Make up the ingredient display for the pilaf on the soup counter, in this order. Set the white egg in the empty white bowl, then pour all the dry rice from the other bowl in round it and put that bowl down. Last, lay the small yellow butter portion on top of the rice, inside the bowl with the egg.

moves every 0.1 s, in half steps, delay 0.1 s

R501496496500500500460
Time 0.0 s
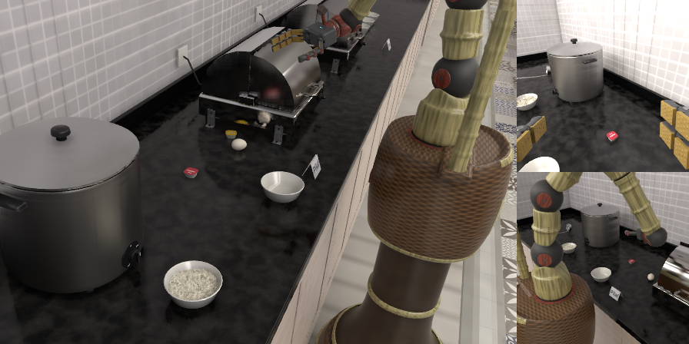C531 R533624645421530447444499583132e622518630

R498504499501502498460
R495518502504506495460
R488540508506510490500
R480560512508516486460
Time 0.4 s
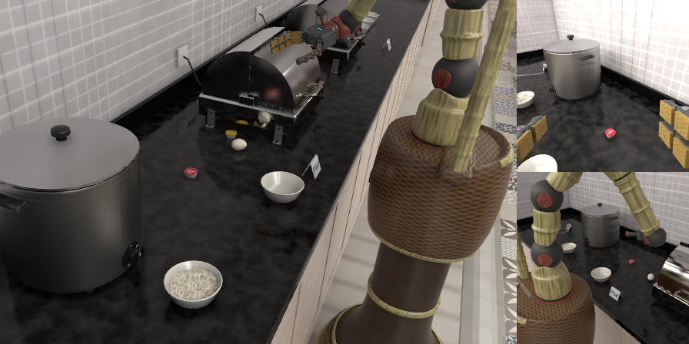C531 R532627645420532449446499584128e621518630

R473580515510522480460
R468600520512526475460
R465610523514528471461
R463616522514530469500
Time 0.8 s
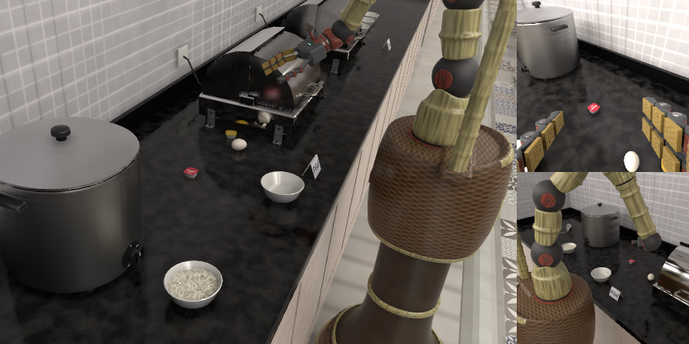C531 R525646650420548465460500592094e616522631

R463616522513532468500
R465614523508530469500
R466612521507528471500
R465610518507526473500
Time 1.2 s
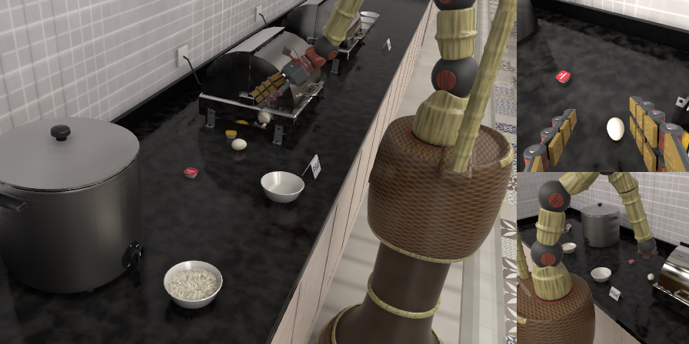C531 R517672655428567485480501598069e603530633

R467600513504522478500
R471588508503516486500
R479568504503508493500
R485544500501504496500
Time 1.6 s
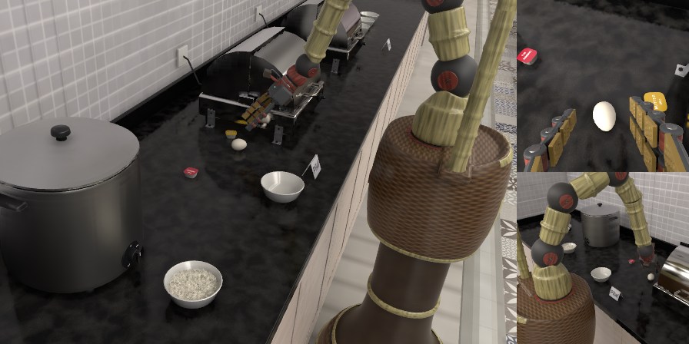C531 R510694658437577495493500600069e589542634

R491520501
R498506499
hold
hold
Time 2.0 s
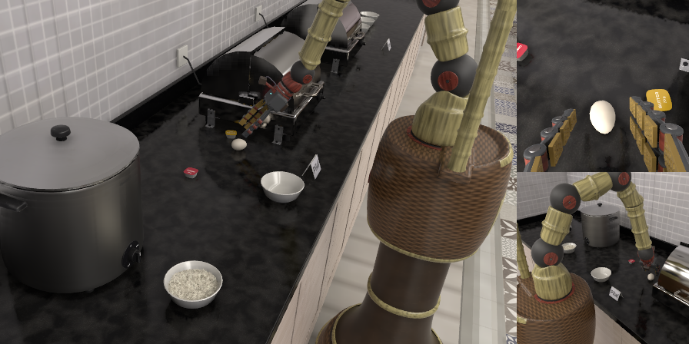C531 R508698658438578496494500600069e585548635

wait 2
R503496499
hold
R505494498
hold
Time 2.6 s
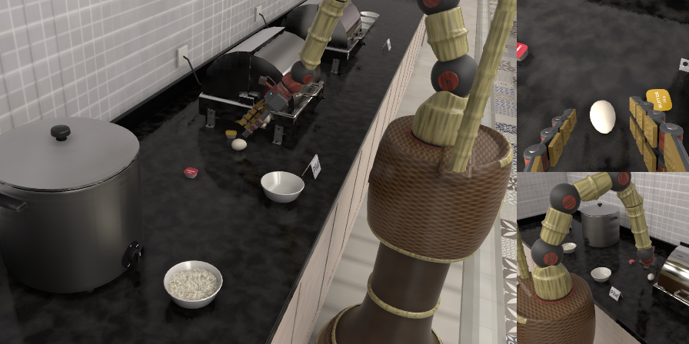C531 R508698658438578496494500600069e585548635

R503496499
hold
R500502500
R494516498
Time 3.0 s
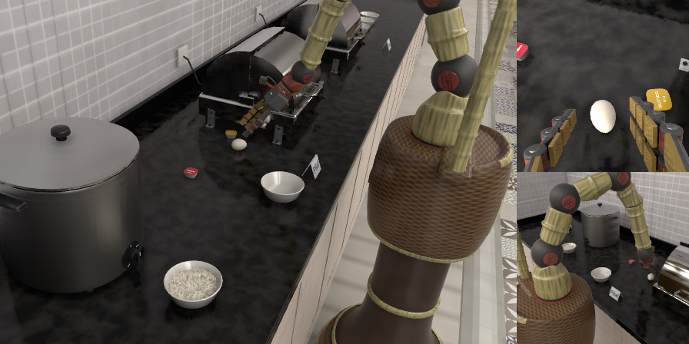C531 R508698658438578497494500600069e586547635

R491532496
R486546497
R484548498502500501470
R486542497
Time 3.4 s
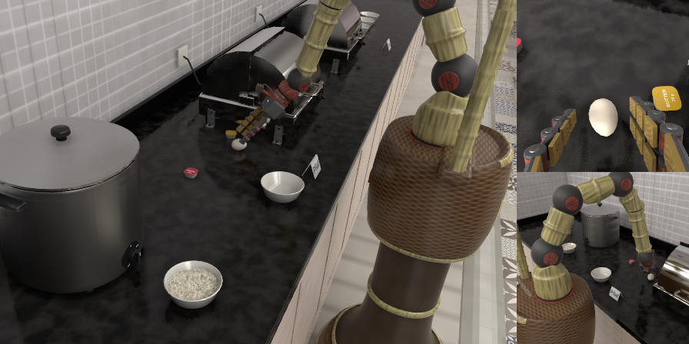C531 R505707657438578496494500600069e582554636

R491532496
R496514499
hold
hold
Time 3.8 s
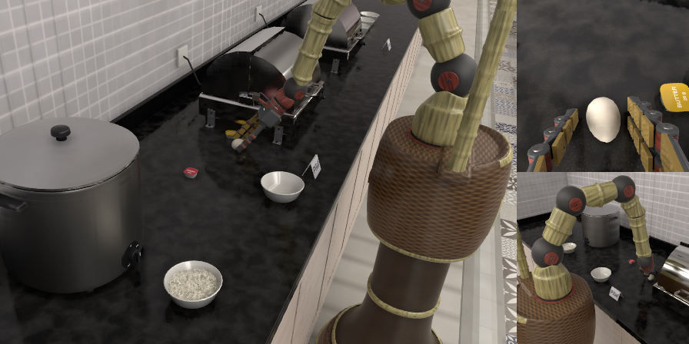C531 R503713657437578497494499600060e578561637

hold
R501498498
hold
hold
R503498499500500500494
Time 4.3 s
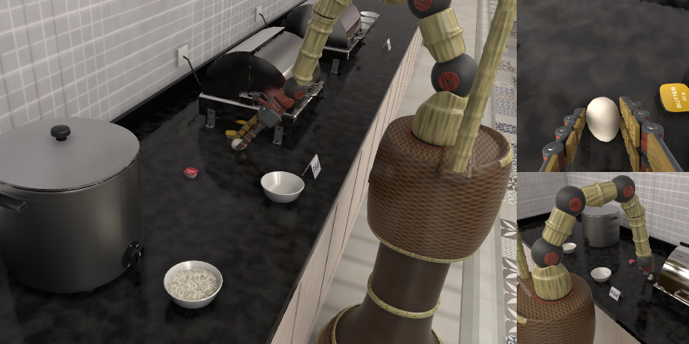C531 R503713657437578497494499600043e578560637

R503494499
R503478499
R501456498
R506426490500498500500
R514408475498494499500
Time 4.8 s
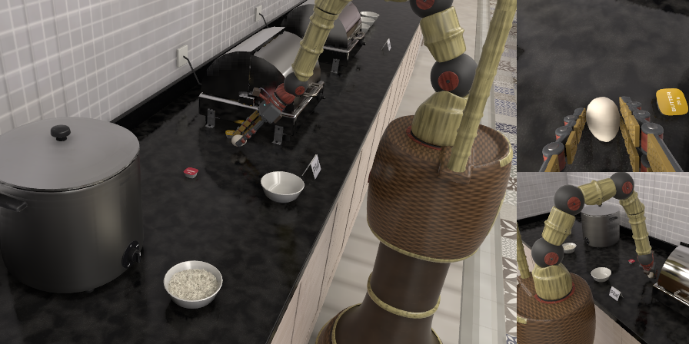C531 R503707657438578497494499600044e580557636

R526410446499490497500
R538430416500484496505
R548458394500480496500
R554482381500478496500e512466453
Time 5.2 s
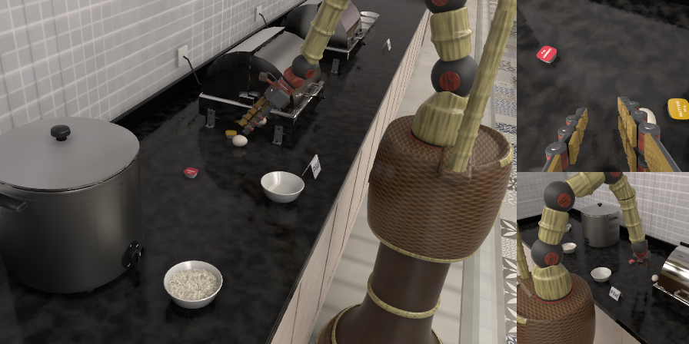C531 R509690644439579492486499599038e588541627

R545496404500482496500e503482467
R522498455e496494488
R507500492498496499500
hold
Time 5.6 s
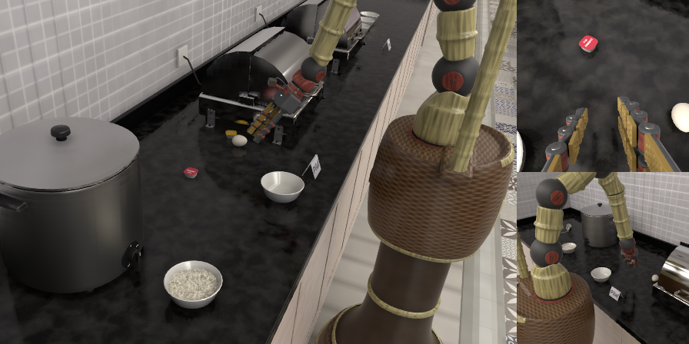C531 R516689628442581487477499597039e591535619

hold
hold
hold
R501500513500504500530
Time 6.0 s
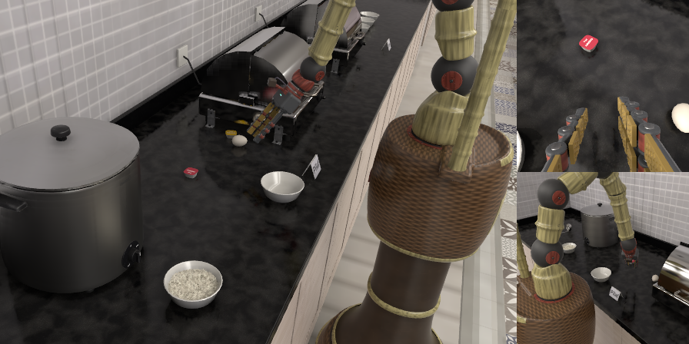C531 R516689628442581486476500597039e590535620

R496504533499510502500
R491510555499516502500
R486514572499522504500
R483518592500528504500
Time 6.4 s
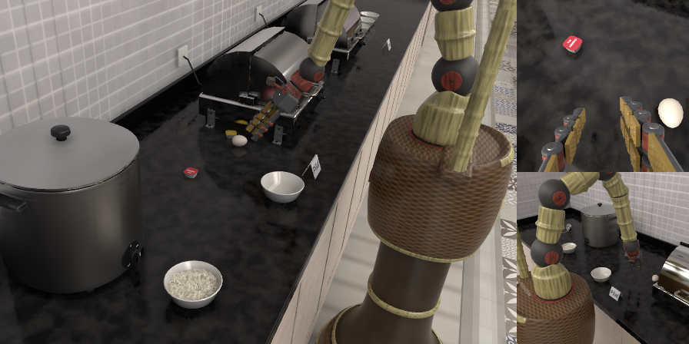C531 R514691637441580491485500599049e590537622

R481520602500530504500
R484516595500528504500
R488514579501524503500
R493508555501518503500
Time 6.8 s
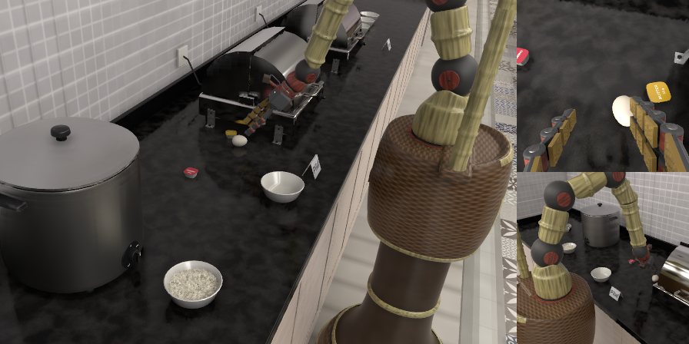C531 R510696657438578502505501600069e588544630

R495502535502512501500
R499498514502506501500
hold
R503498499
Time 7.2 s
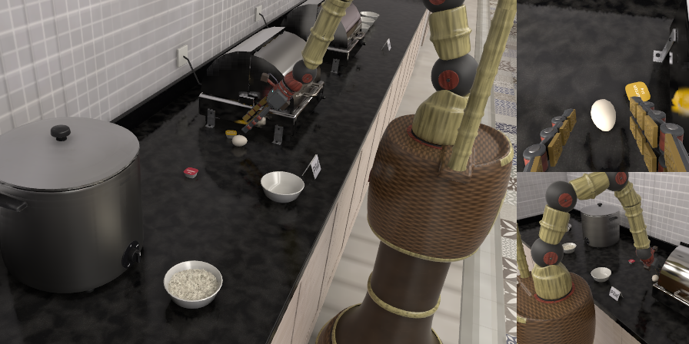C531 R509697664437578507512501599069e588547633

hold
R501500498
R496508499
R494522500
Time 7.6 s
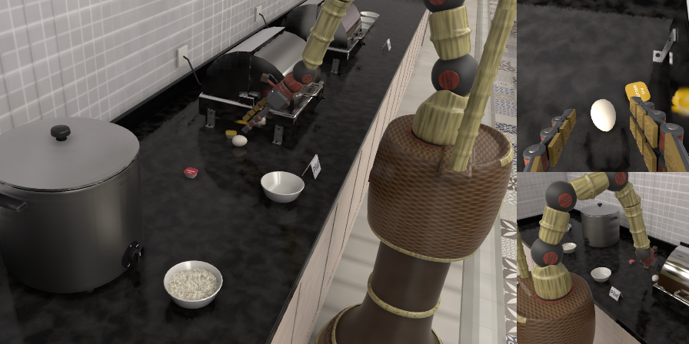C531 R509697664437578507512500599069e587547633

R488532502
R485538500500502500500
R485540500
R487540501502500501469
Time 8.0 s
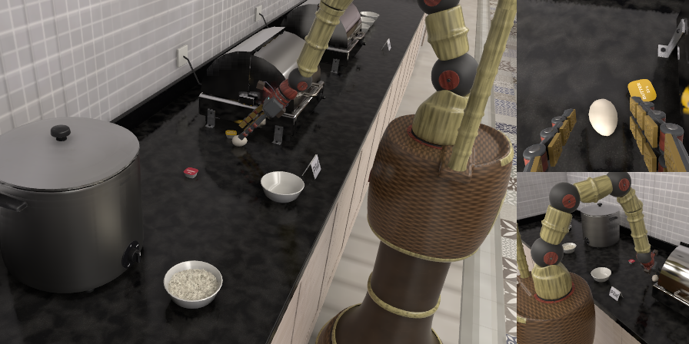C531 R506706664438578508513500599069e584554635

R491532501
R494522500
R496508500
hold
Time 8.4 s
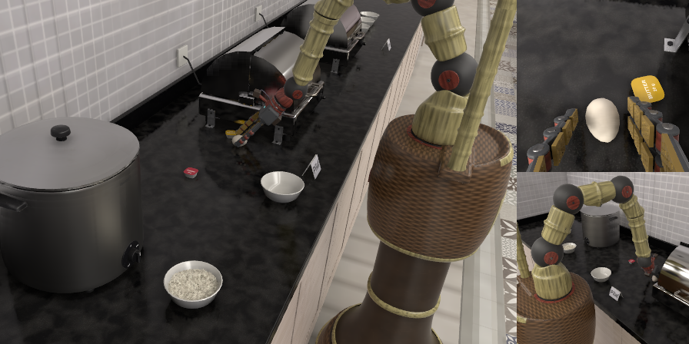C531 R503712664437578508512500599061e580561636

hold
hold
hold
hold
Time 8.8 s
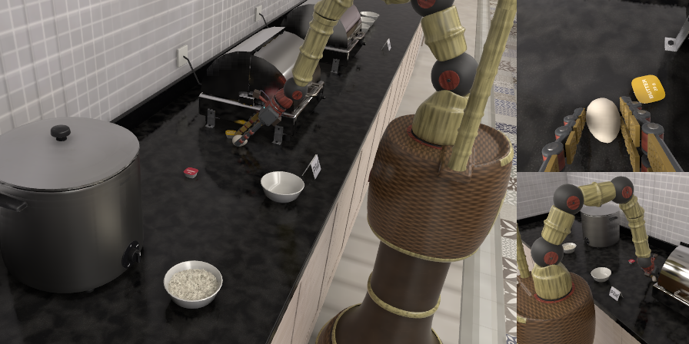C531 R503713664438578508512500599044e580561636

R503496499500500500492
R503494499
R503478499
R503458497
R506432491
R509414482500496500500
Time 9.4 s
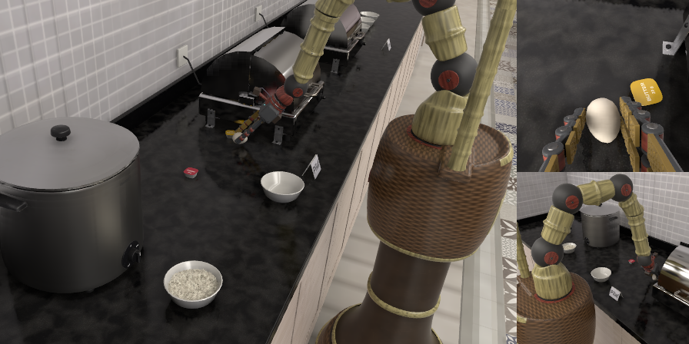C531 R503709664438578508513500599044e581558635

R520412456498490499500
R531426426499482497500
R540450404500476496500
R546474389500474496500
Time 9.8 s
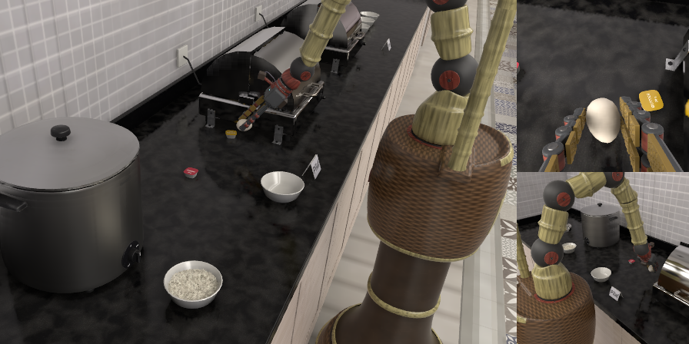C531 R507692655438578504506500600044e589542627

R549492382500472496500
R550498380500472496500
R552500381500470496500
R552500381498470495500
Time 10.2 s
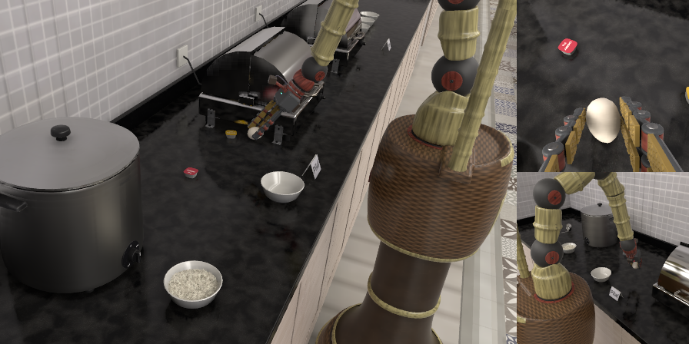C531 R517688631441580493487499599044e593535617

R552500381498470495500
R554500381500470496500
R553502383500472496500
R551504387499472497500
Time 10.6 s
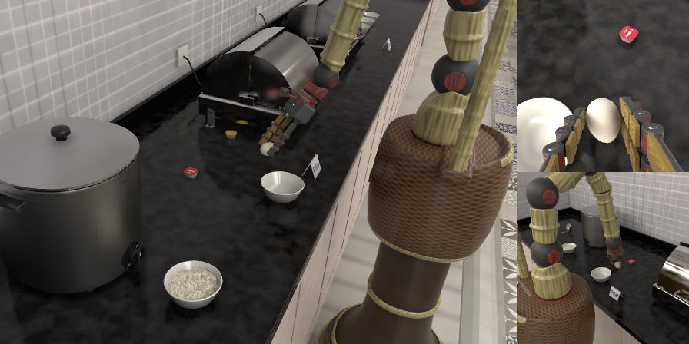C531 R527689606446582482466499594044e596532607

R545512402499476497500
R536520422499480497500
R521528452499488497500
R510530480498494499500
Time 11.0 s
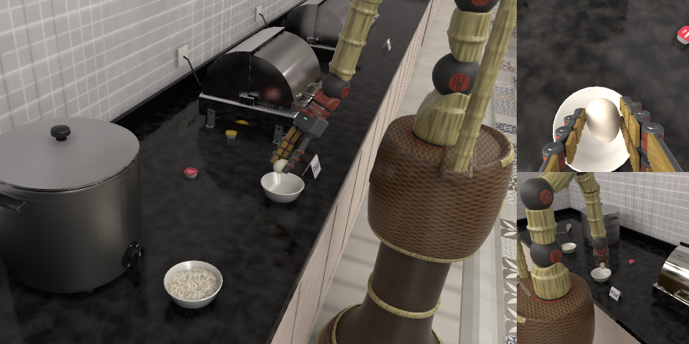C531 R536691584452584474451499587044e597532598

R505516498
R506504502
Re481496499
Re483500500
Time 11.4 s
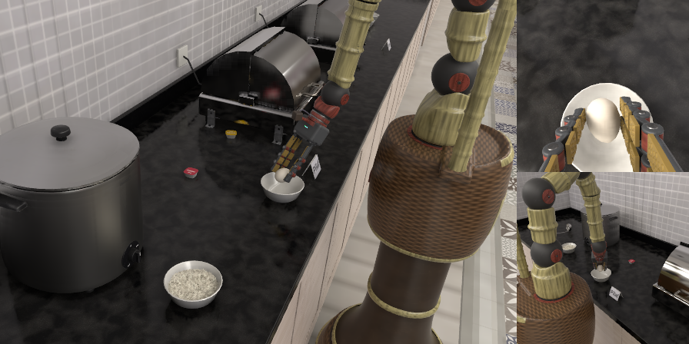C531 R537696582453584472448500586044e594536597

hold
hold
hold
hold
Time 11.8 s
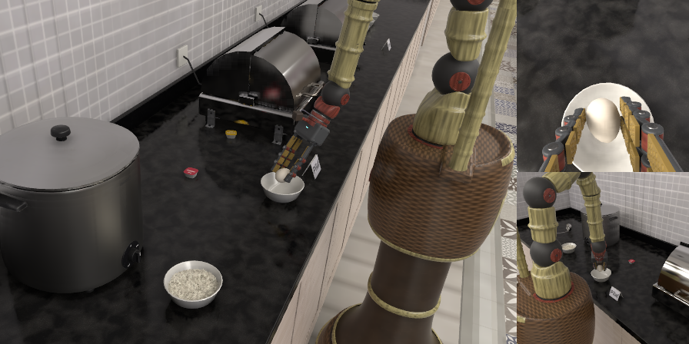C531 R537696582453584472449500586044e593536598

hold
R503494503
hold
hold
hold
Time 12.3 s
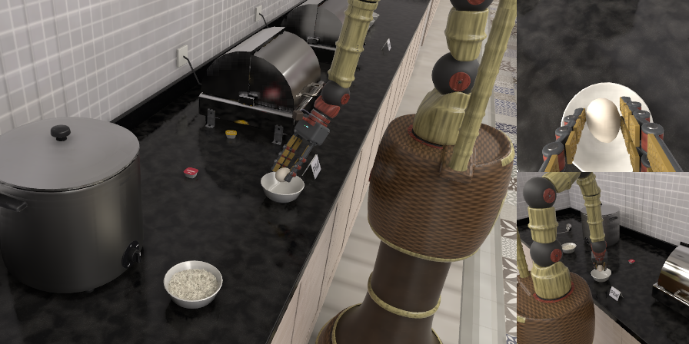C531 R537696582453584472448500586044e593535598

R504516501
R504534501
R504546501
R501548503502500501500
